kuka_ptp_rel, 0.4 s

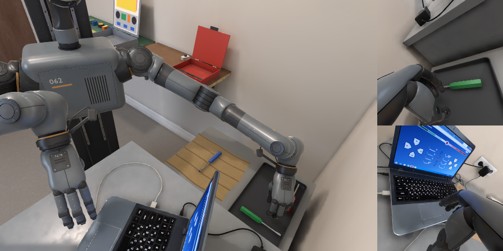R joints 71 61 -47 117 -117 92 -115, 500 -68 265, 0 0 -100, 100 0 0, 96, tips 17 -13 122, 29 106 123, 6 107 125, -18 107 121. L joints 41 53 -18 54 81 -69 -48, 663 474 57, -2 1 -100, -80 59 2, 30, tips 17 -23 124, 26 -70 124, 6 -70 125, -13 -40 66. Torso joints 431. Base. Camera 862 -8 753, -65 39 -65, 47 88 6

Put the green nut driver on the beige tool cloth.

L: PTP_REL {A1 9.00, A2 -5.02, A3 -2.68, A4 -11.08, A5 3.96, A6 -12.17, A7 -23.08}
L: GRIP(29.9)
